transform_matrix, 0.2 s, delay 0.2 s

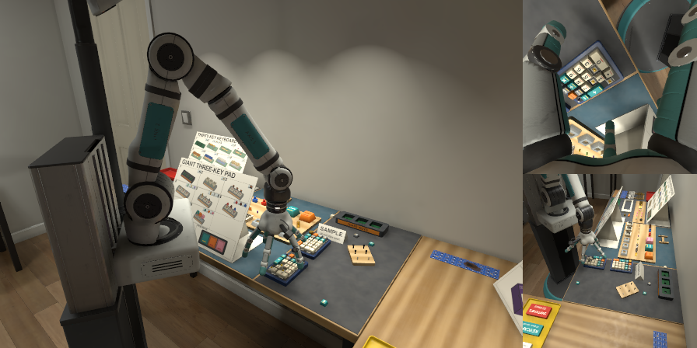R 392 -31 85, -5 -3 -100, -60 80 1, 158, tips 0 -90 146, 113 -37 129, 53 73 146, -53 73 147, -113 -37 129. Base. Camera 135 -813 644, 26 90 -34, 96 -28 -2
matrix: -0.797 -0.602 -0.053 0.392 -0.602 0.798 -0.026 -0.031 0.058 0.011 -0.998 0.085; gripper: 0.158; thumb: 0.000 -0.090 0.146; index: 0.113 -0.037 0.129; middle: 0.053 0.073 0.146; ring: -0.053 0.073 0.147; little: -0.113 -0.037 0.129
base: 0.000 0.000 0.000

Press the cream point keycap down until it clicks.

matrix: -0.798 -0.603 -0.011 0.392 -0.603 0.798 0.004 -0.030 0.006 0.010 -1.000 0.085; gripper: 0.140; thumb: 0.000 -0.074 0.147; middle: 0.045 0.063 0.147; ring: -0.045 0.063 0.147; little: -0.113 -0.036 0.129
